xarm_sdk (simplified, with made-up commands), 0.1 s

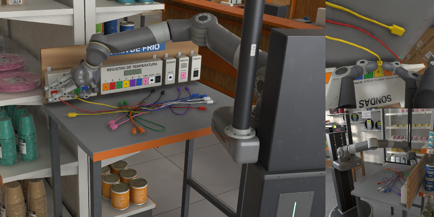R 578 623 55, 41 34 -85, -39 90 17, 8, tips 0 -17 157, 30 127 155, 0 15 160, -30 126 155. Camera -1175 636 687, 91 -20 -36, -20 -98 4
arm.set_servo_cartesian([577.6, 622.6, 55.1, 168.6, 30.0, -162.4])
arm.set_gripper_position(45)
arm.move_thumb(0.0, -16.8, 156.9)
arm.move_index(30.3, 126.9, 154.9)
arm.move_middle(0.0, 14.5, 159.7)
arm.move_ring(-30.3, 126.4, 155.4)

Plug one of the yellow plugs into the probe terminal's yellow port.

arm.set_servo_cartesian([593.2, 627.8, 55.9, 168.5, 30.9, -162.8])
arm.set_gripper_position(0)
arm.move_thumb(0.0, 4.7, 142.7)
arm.move_index(30.3, 126.4, 154.3)
arm.move_middle(0.0, -19.8, 134.3)
arm.move_ring(-30.3, 126.6, 155.3)
